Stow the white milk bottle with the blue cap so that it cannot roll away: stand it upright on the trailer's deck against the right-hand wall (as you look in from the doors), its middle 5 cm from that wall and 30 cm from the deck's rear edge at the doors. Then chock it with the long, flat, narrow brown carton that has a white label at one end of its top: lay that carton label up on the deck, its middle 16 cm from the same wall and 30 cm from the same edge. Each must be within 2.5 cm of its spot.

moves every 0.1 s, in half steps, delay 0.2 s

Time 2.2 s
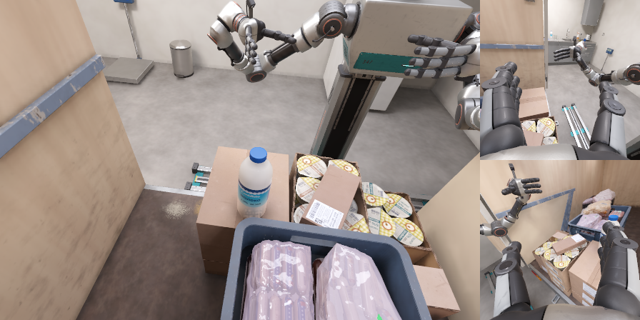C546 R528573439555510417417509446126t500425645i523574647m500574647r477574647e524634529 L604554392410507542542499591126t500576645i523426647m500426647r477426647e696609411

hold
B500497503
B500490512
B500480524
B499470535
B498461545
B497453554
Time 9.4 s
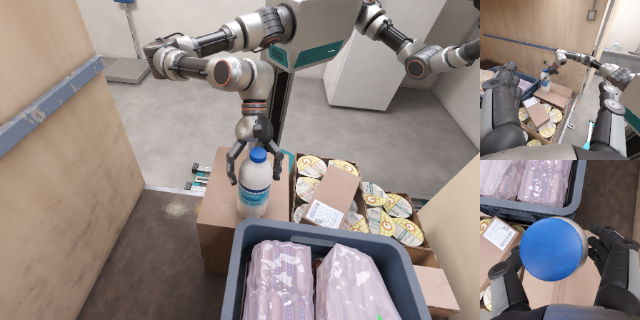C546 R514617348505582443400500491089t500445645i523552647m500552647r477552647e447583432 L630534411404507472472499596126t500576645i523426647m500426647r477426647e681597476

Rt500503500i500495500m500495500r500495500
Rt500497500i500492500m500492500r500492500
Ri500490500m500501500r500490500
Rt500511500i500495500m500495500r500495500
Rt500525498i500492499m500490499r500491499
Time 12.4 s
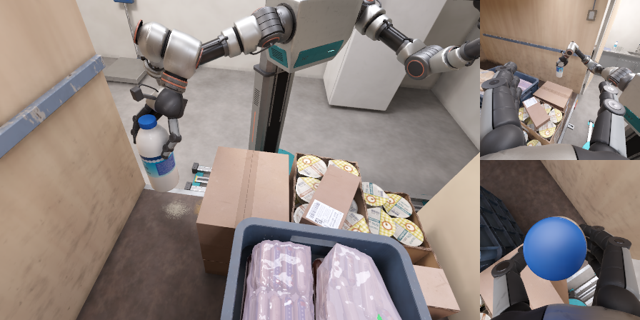C546 R446608365462582458426500567068t500455645i523536646m500541646r477539647e441602456 L630534411404507472472499596126t500576645i523426647m500426647r477426647e681597476

R476496506
R495498503501502502500
hold
hold
R502496499
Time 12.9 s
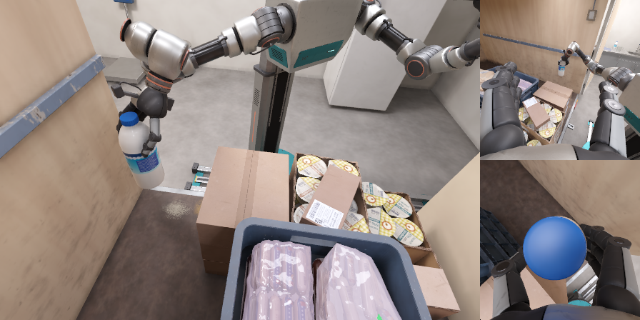C546 R439608366458582461432500573068t500455645i523536646m500541646r477539647e440603457 L630534411404507472472499596126t500576645i523426647m500426647r477426647e681597476

hold
R501500502 L501504502
R501512502e500516500 L501516502e496518497
R503530501e499532498 L503532501e496534497
R503542501e500544500 L502544499e499544498
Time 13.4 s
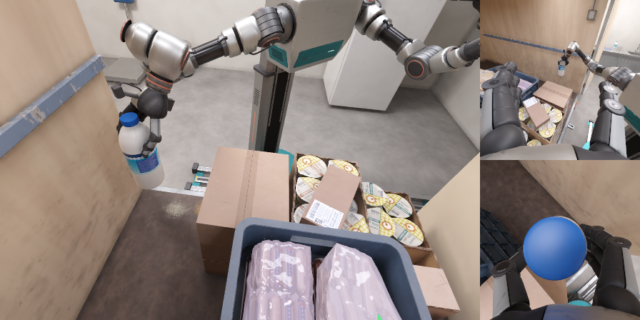C546 R439609366458582461432500573068t500455645i523536646m500541646r477539647e440604457 L630536412404507472472499596126t500576645i523426647m500426647r477426647e681599476

R502548499e501546502 L500552500e499550503
R501544502e501542502 L501548502e499546503
R499538503e500538500 L501538502e500538500
R501536502e500538500 L501536502e500538500
R501532502e499536498 L500536500e500536500
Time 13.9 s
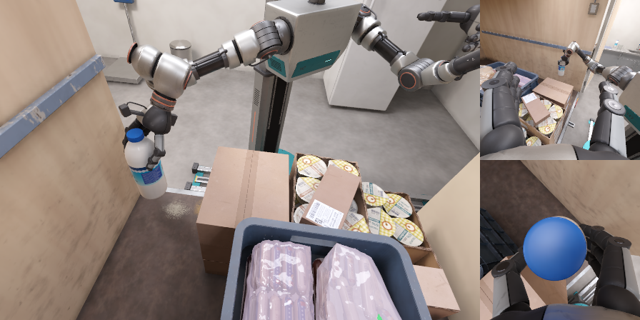C546 R439622366458582461432500573068t500455645i523536646m500541646r477539647e440616458 L630548411404507472472499596126t500576645i523426647m500426647r477426647e681612477

R501522502e499532494 L500526500e501528497
Re501518493 L501510502
hold
hold
hold
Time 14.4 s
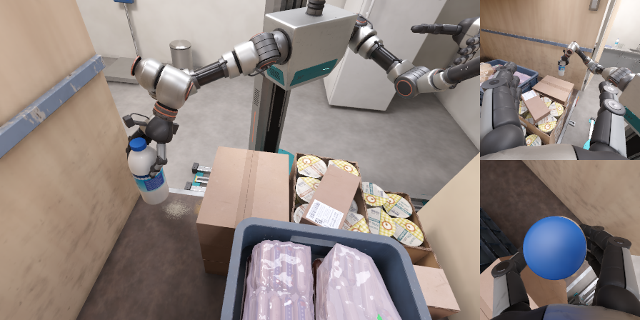C546 R439628366458582461432500573068t500455645i523536646m500541646r477539647e440623457 L630554411404507472472499596126t500576645i523426647m500426647r477426647e681617476

hold
R488524500500506500500
R472550499500514500500
R460570501500520500500
R456582499500522500500
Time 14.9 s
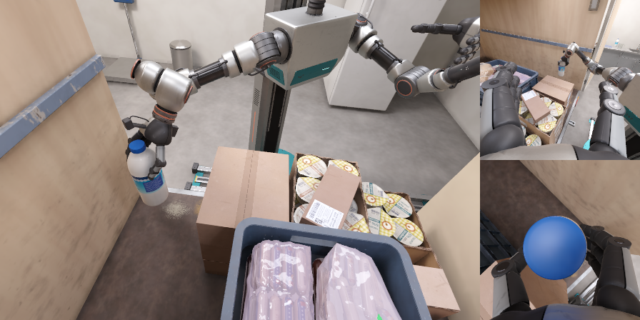C546 R436633366456582463436500576068t500455645i523536646m500541646r477539647e441624459 L630554411404507472472499596126t500576645i523426647m500426647r477426647e681617476

R453588498500522500500
R452586499498522501500
R453586501498524501500
R453586501500524500500
R452586499500524500500
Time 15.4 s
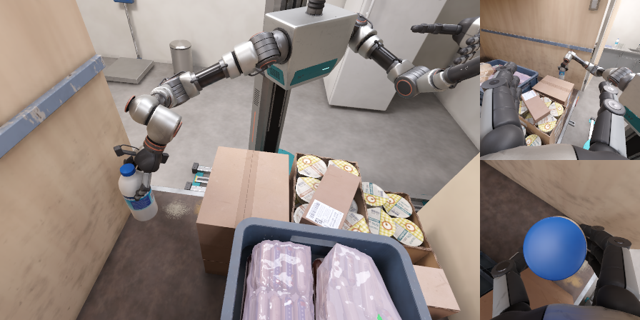C546 R423656366450582473452500588068t500455645i523536646m500541646r477539647e442629462 L630554411404507472472499596126t500576645i523426647m500426647r477426647e681617476

R453588498500524500500e502500492
R453586498498522501500e500492484
R453584498498522501500e500484475
R453584498499522498500e500478466
R456580499499520498500e504482457
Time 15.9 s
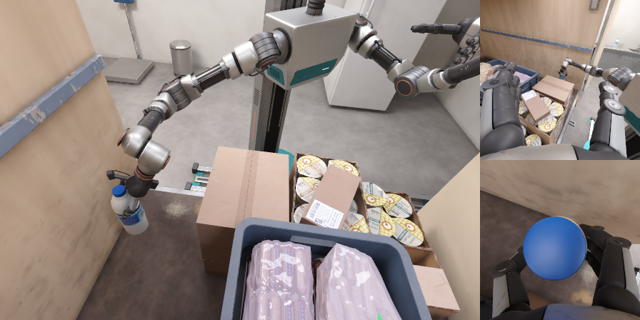C546 R410681366445582485473500596068t500455645i523536646m500541646r477539647e443631460 L630554411404507472472499596126t500576645i523426647m500426647r477426647e681617476

R461566499498516501500e507484462
R466554500498510501500e508490468
R468548504e509502475
R471546505499502498500e509500479
R477540503e509502479
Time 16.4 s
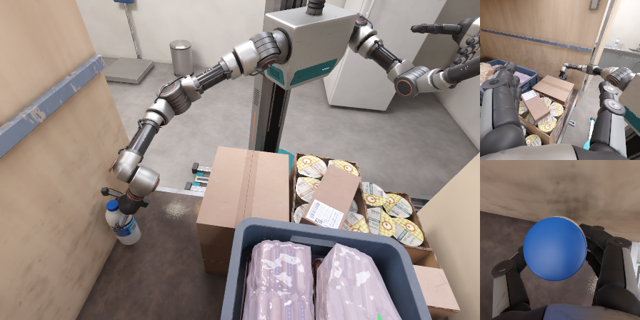C546 R398701366443582493487500599068t500455645i523536646m500541646r477539647e445627450 L630554411404507472472499596126t500576645i523426647m500426647r477426647e681617476

R485532501
R493526499
R496522502
R498512501
hold
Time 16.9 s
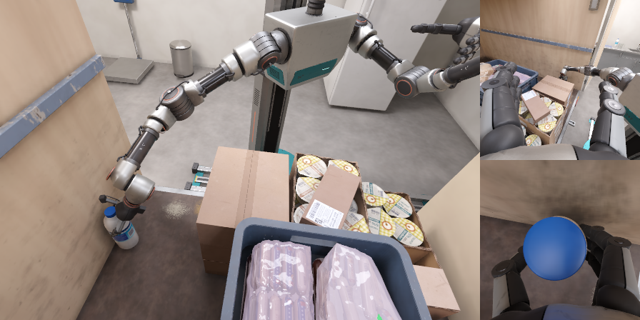C546 R393712367444582493488500599068t500455645i523536646m500541646r477539647e448630444 L630554411404507472472499596126t500576645i523426647m500426647r477426647e681617476

hold
hold
Rt500516498i500494499m500491499r500491499
R501502502t500499500i500499500m500500501r500499500
Ri500501500m500501500r500501500
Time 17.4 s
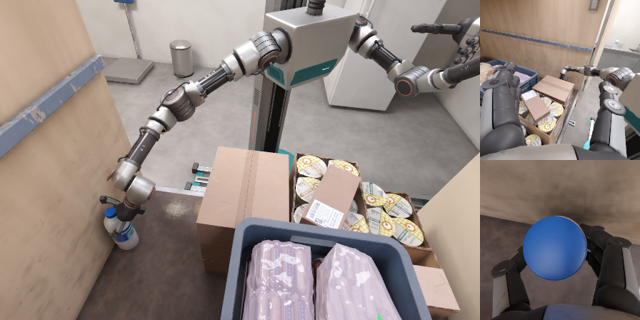C546 R393712367444582493488500599069t500455645i523536646m500541646r477540647e448630444 L630554411404507472472499596126t500576645i523426647m500426647r477426647e681617476

R500500500t500499500i500502500m500502500r500502500
R500500500i500502500m500502500r500502500
R501498502t500499500i500503500m500502500r500502500
R501498502t500494500i500513500m500508500r500510500
Rt500487500i500520500m500514500r500517500
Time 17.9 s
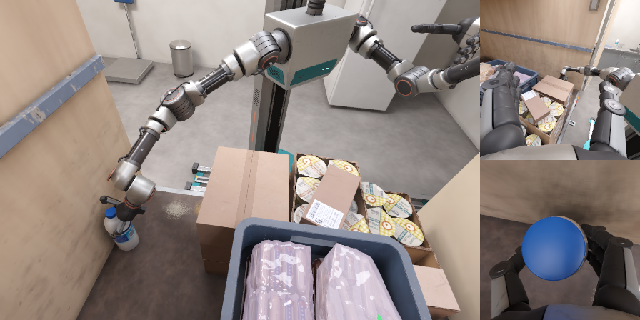C546 R393712367444582493488500599076t500451645i523539646m500544647r477543647e448630444 L630554411404507472472499596126t500576645i523426647m500426647r477426647e681617476

Rt500486500i500515500m500511500r500513500
Rt500488499r500506500
Rt500494499
R507490501t500501500i500501500m500501500r500501500
R523466501t500504501i500501500
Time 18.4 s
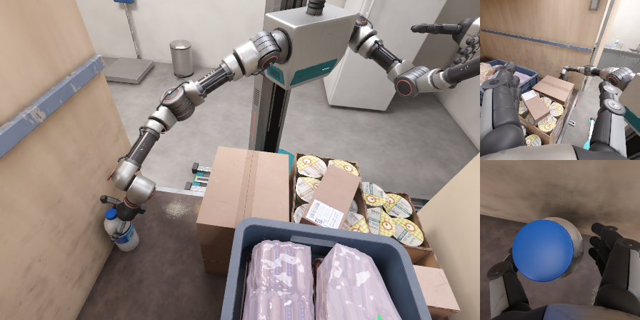C546 R393712367444582493488500599104t500435644i523557647m500557647r477557647e448630444 L630554411404507472472499596126t500576645i523426647m500426647r477426647e681617476

R537444505t500503501i500503500m500503500r500502500
R547430506t500501500i500502500e474466532
R551424506500498500500t500499500i500503500m500503500r500503500e477472533
R551422506502496499500e480474531
R551420506502492499500t500497500i500504500m500504500r500504500e482478530
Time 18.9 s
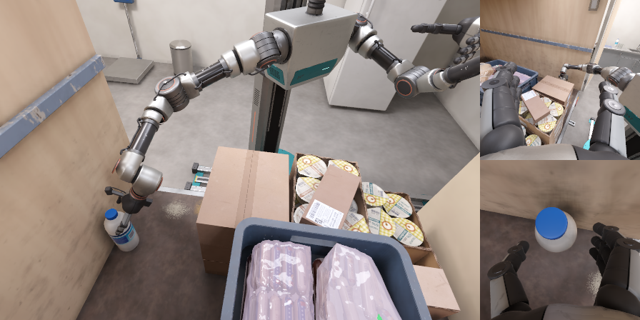C546 R404697368443582492487501599104t500438645i523560647m500560647r477559647e442622452 L630554412404507472472499596126t500576645i523426647m500426647r477426647e681617476

R552414508502488499500t500497500e489500538
R552410508502484499500t500496500i500504500m500504500r500504500e492508536
R551410506501480497500t500497500e497516531
R549410507503478496500t500496500i500504500m500503500r500504500e497510524
R549408507503478496500m500503500e496496514
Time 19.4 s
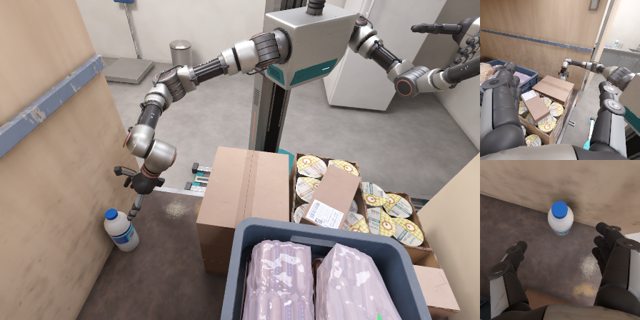C546 R418673370446583485474500596113t500434645i523565647m500565647r477565647e439622462 L630554412404507472472499596126t500576645i523426647m500426647r477426647e681617476

R554408507503478496500t500496500i500503500m500503500r500503500
R557412508501480497500t500497500i500503500m500503500r500503500
R560416506501480497500t500496500i500503500m500503500r500503500
R566420505503478496500i500503500m500503500r500503500
R574428503504480498500t500496500i500503500m500503500r500503500
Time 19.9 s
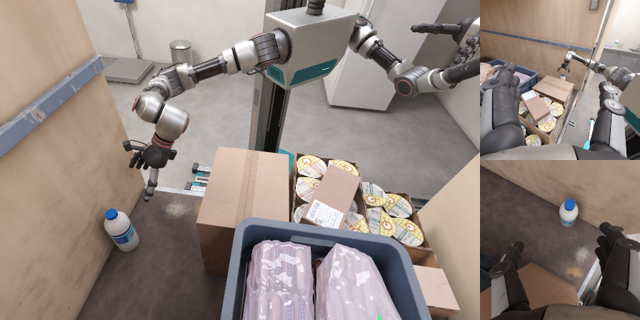C546 R434649372452584475455500589124t500429645i523570647m500570647r477570647e438619464 L630554412404507472472499596126t500576645i523426647m500426647r477426647e681617476

R581436502504482498500
R588444502503482496500m500501500
R594452501501484497500
R599462498501486497500
R601472497503488496500
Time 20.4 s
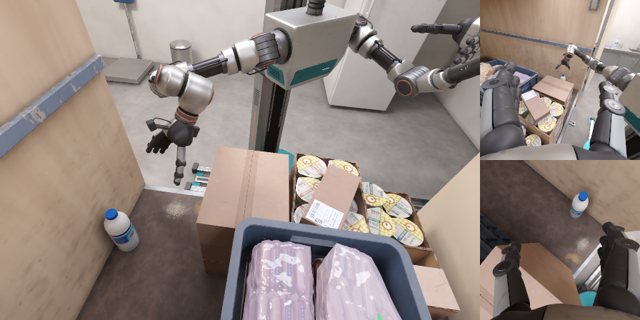C546 R457632372459586469440500580126t500424645i523573646m500573647r477573647e439614455 L630554411404507472472499596126t500576645i523426647m500426647r477426647e681617476

R603482496503490496500
R605490496502490499500
R607494496502490499500
R607496496503492496500
R607496496503492496500
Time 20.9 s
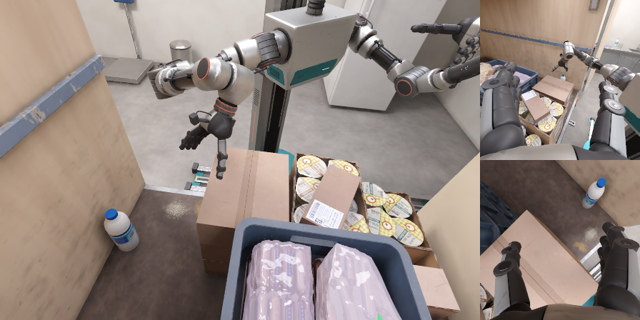C546 R482627371462586466433500574126t500424645i523573646m500573647r477573647e442607442 L630554411404507472472499596126t500576645i523426647m500426647r477426647e681617476

R607496496501492497500
R606496495501492497500
R606498495503492496500e559426436
R607498496503492496500e566412441
R606494497501492497500e574404448
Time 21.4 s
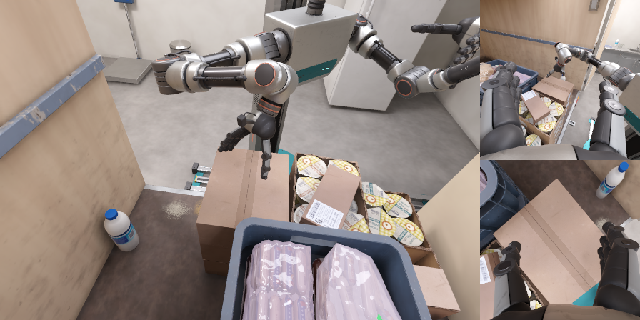C546 R515626370466587465427500568126t500424645i523573646m500573647r477573647e457586419 L630554411404507472472499596126t500576645i523426647m500426647r477426647e681617476

R605494496501492497500e582408453
R606496497503492496500e589418458
R605496496503492496500e593438461
R606496495501492497500e598442467
R607496496501490497500e602444474
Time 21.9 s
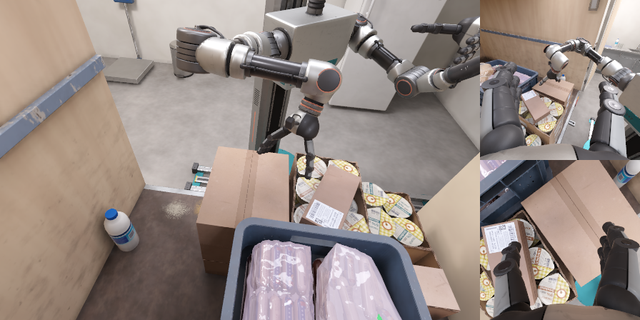C546 R541625369469588464423499564126t500424645i523573647m500573647r477573647e475566408 L630554412404507472472499596126t500576645i523426647m500426647r477426647e681617476

R607496496501490497500
R605496496501492497500
R604496494501492497500
R593496495501492497500
R570498498501494497500
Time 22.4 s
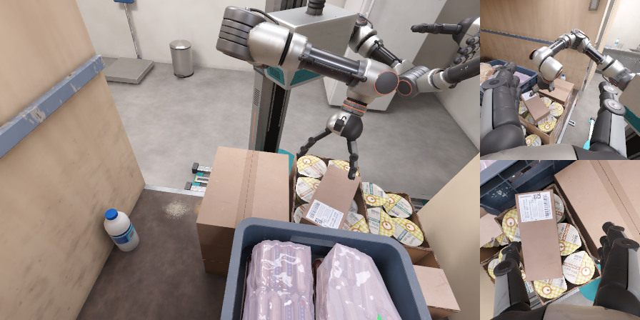C546 R573624368473589462418499557126t500424645i523573647m500573647r477573647e509552399 L630554411404507472472499596126t500576645i523426647m500426647r477426647e681617476

R545498498
R520498498
hold
hold
hold
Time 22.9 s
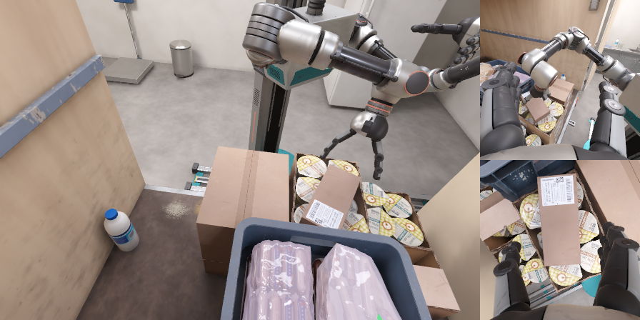C546 R584624368475589462416500555126t500424645i523573647m500573647r477573647e519551399 L630554411404507472472499596126t500576645i523426647m500426647r477426647e681617476

R493524488t500502501i500499500m500499500e493520490
R487550475t500507502i500496501m500497501r500497501
R480570468t500505500i500496500m500495500r500495500
R480576463i500495500
R483566468t500502499m500497499r500497499
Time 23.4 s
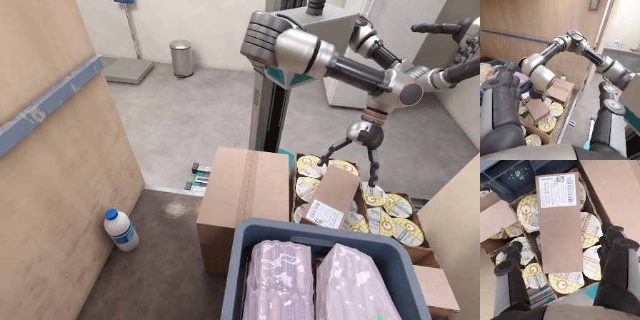C546 R581634363475589462416500555123t500429646i523570647m500570647r477570647e517556396 L630554411404507472472499596126t500576645i523426647m500426647r477426647e681617476

R485552476t500501500i500499500m500499500r500501500e492532489
R488542482t500511503i500495502m500495502r500495502
R490536485t500503500i500498500m500497500r500496500
R493520492t500507502i500497501m500496501r500496501
Rt500497498i500502499m500502499r500502499
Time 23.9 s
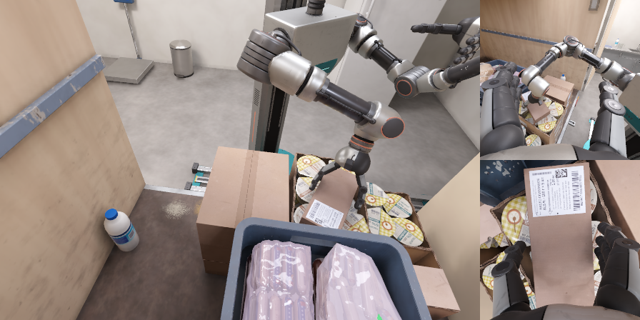C546 R577648356475589462416500555111t500436647i523564648m500564648r477565648e517564393 L630554411404507472472499596126t500576645i523426647m500426647r477426647e681617476

Rt500499500i500501500m500501500r500501500
Rt500508501i500496500m500496500r500496500
Rt500502499i500497499m500497499r500498499
Rt500506498i500493499m500492499r500493499
Rt500507498i500491499m500491499r500491499
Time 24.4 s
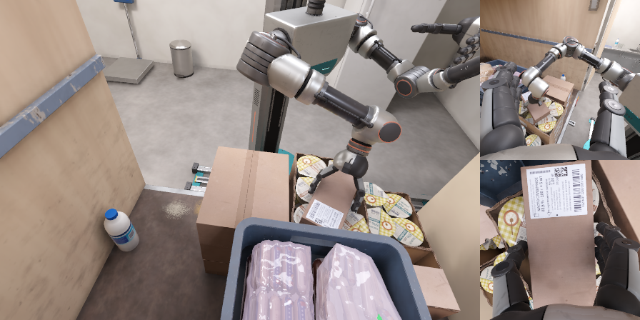C546 R577649356475589462416500555106t500438647i523563648m500562648r477563648e516564393 L630554411404507472472499596126t500576645i523426647m500426647r477426647e681617476

Rt500504500i500499500m500499500r500500501
Rt500511503i500496502m500495502r500497502
Rt500523502i500490502m500490502r500491502
Rt500525501i500486502m500486502r500487501
Rt500526499i500484501m500483501r500484501
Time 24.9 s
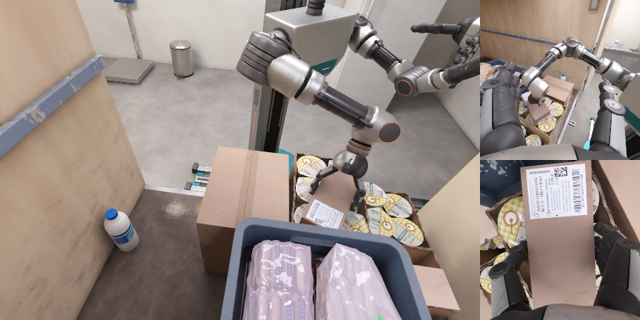C546 R577649356475589462416500555100t500442646i523560647m500560647r477560648e516564393 L630554411404507472472499596126t500576645i523426647m500426647r477426647e681617476

Rt500526499i500483501
Ri500484501
Rr500486501
hold
R500496500
R500472500
R494446501
R469434506500498500500
R440436515500494500500
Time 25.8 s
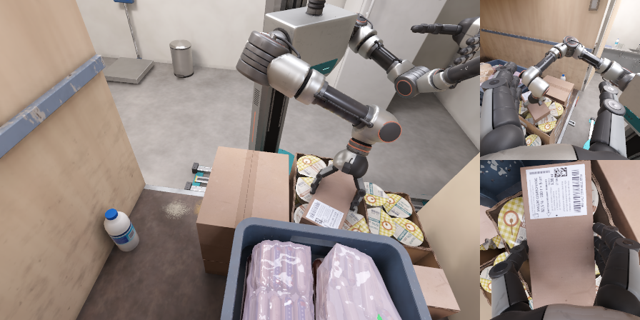C546 R576646356475589462416500555099t500442646i523558647m500558647r477559648e515561394 L630554411404507472472499596126t500576645i523426647m500426647r477426647e681617476

R414460517499492498500
R398484514500492500500e393500533
R394496514501492502500e390512537
R395494516500490500500e387530543
R396494518500490500500
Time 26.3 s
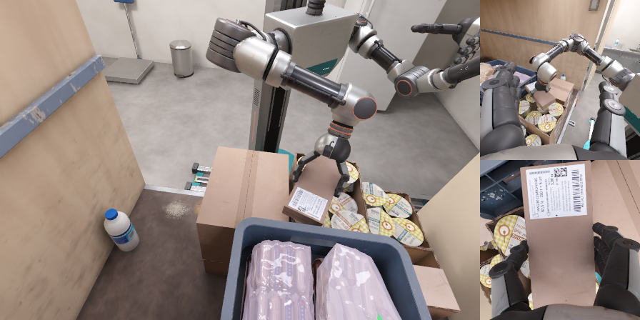C546 R555636359478589460413500549099t500442646i523558647m500558647r477558648e488560403 L630554411404507472472499596126t500576645i523426647m500426647r477426647e681617476

R394494519501492502500
R396494518501492502500
R395494516500492500500
R398494517498492501500
R396494518499492503500e444672574
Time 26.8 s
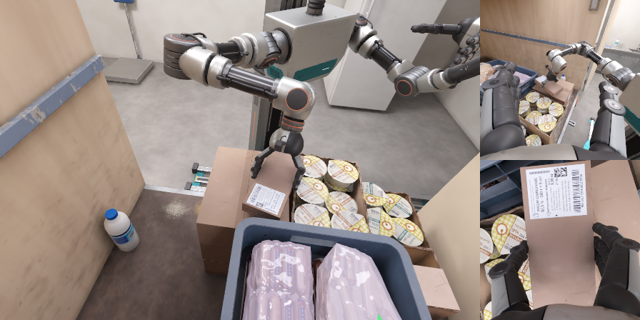C546 R526636363482589459409501540099t500442646i523558647m500558647r477558648e456584420 L630554411404507472472499596126t500576645i523426647m500426647r477426647e681617476

R395494516501492502500e465652578
R393494517501492502500e472612583
R394494519499492503500e472564583
R390492519499492503500e466534589
R391490518499492503500e474528582
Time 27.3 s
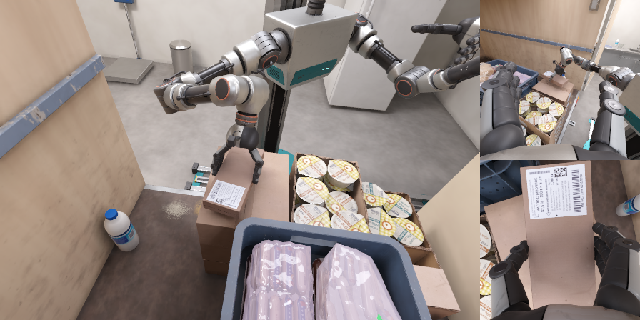C546 R498637367487589457405502532099t500442646i523558647m500558647r477558647e445621442 L630554411404507472472499596126t500576645i523426647m500426647r477426647e681617476

R392492515499492503500e486532571
R395494516499492503500e493532563
R395494516499492503500
R395494516501492502500
R395500516501492502500
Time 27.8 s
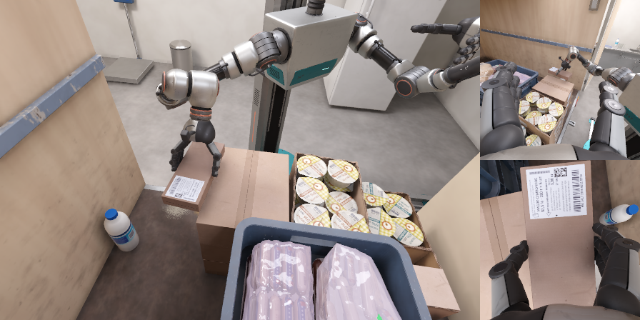C546 R468637372490589456403501523099t500442646i523558647m500558647r477558647e442630462 L630554411404507472472499596126t500576645i523426647m500426647r477426647e681617476

R400516513498492501500
R411536508498494501500
R428558501499496503500
R447578495501496502500
R467590490
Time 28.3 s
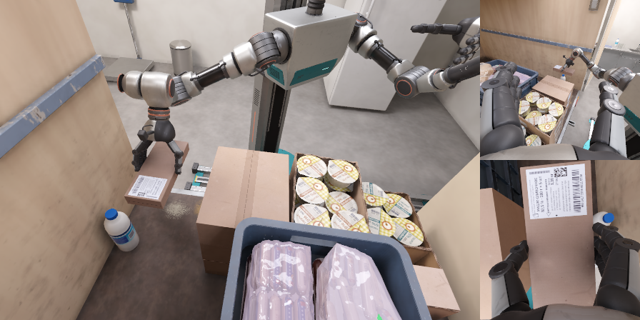C546 R440644375494589455401501515099t500442646i523558647m500558647r477558647e443635474 L630554411404507472472499596126t500576645i523426647m500426647r477426647e681617476

R482596487498500501500
R490596485e520538507
R491596484e523538501
R491596484e521532497
R491596484e520530496
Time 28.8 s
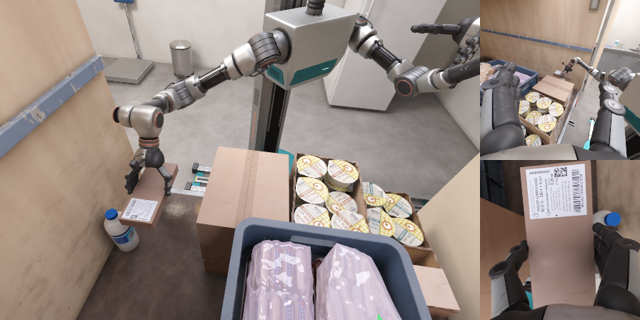C546 R432672372494589455401501514099t500442646i523558647m500558647r477558647e448645477 L630554411404507472472499596126t500576645i523426647m500426647r477426647e681617476

R491596487e522530490
R491594484e524528485
R491596484e523528480
R491596484e525528475
R490592485e525524471
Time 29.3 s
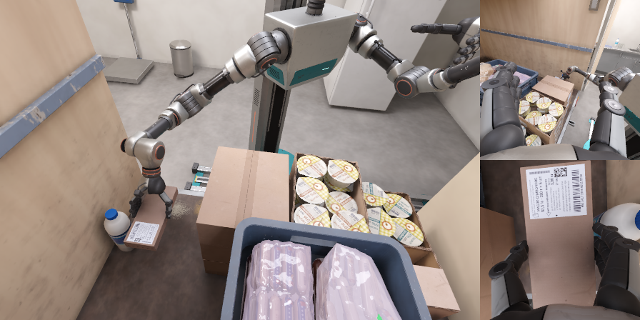C546 R429701367494589455401501514099t500442646i523558647m500558647r477558648e454653474 L630554411404507472472499596126t500576645i523426647m500426647r477426647e681617476

R490586485e525522466
R493568488
R497546490
R497518495
hold
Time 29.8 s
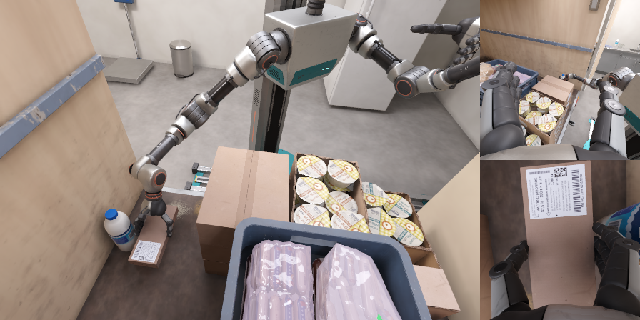C546 R426727364494589455401501514099t500442646i523558647m500558647r477558647e461659466 L630554411404507472472499596126t500576645i523426647m500426647r477426647e681617476

R500488500
hold
hold
hold
R500490500
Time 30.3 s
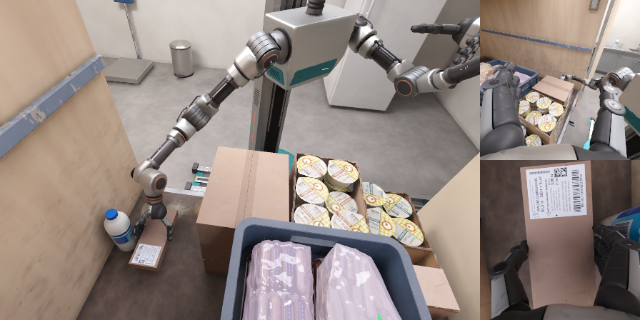C546 R426729364494589455401500514099t500442646i523558647m500558647r477558647e461659465 L630554411404507472472499596126t500576645i523426647m500426647r477426647e681617476

R500488500
hold
hold
hold
R496510502
R491530505t500528500i500486501m500485501r500488501
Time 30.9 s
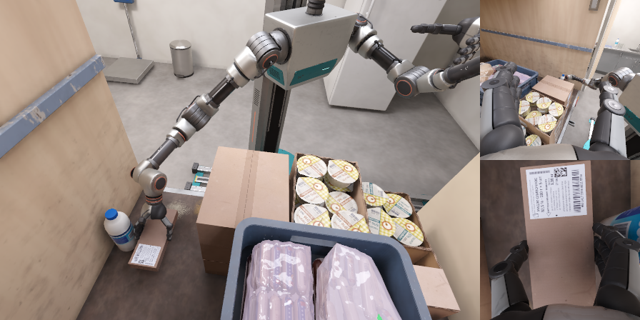C546 R425728363494589455401500514099t500442646i523558647m500558647r477558647e461659465 L630554411404507472472499596126t500576645i523426647m500426647r477426647e681617476

R490538503
R490534503
R494526501
R495520503
R496516502
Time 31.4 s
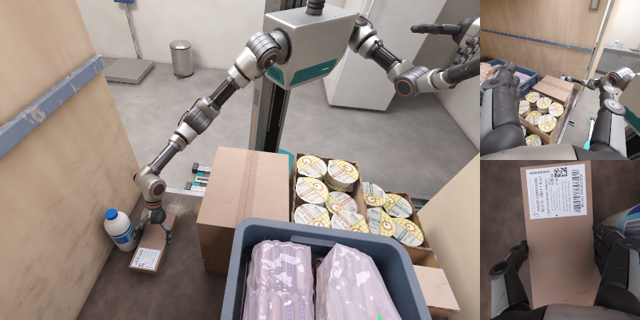C546 R423739364494589455401500514099t500442646i523558647m500558647r477559647e464660460 L630554411404507472472499596126t500576645i523426647m500426647r477426647e681617476

R499512503
R501504502
hold
hold
hold
